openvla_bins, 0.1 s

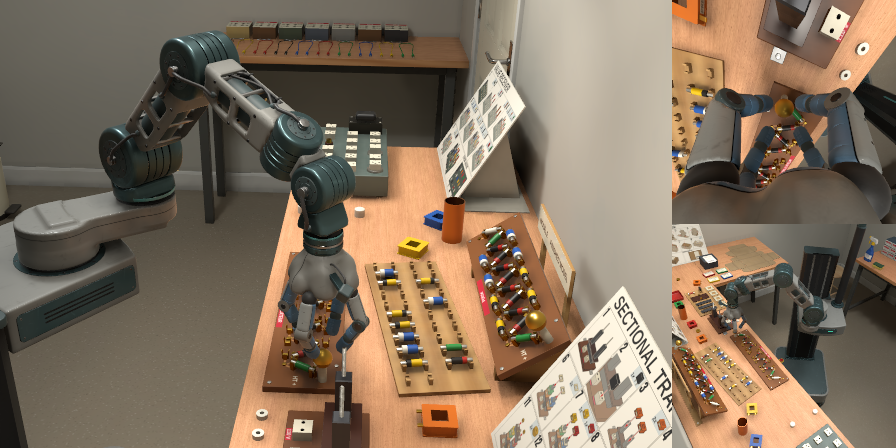R -20 177 1231, -1 90 44, -90 -20 38, 47, tips 0 -33 158, 33 0 157, 0 33 157, -33 0 157. Base. Camera 794, 1 -90 -44

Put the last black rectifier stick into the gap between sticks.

139 115 125 123 122 113 62 128 129 130 130 128 130 128 130 130 127 128 130 128 128 128
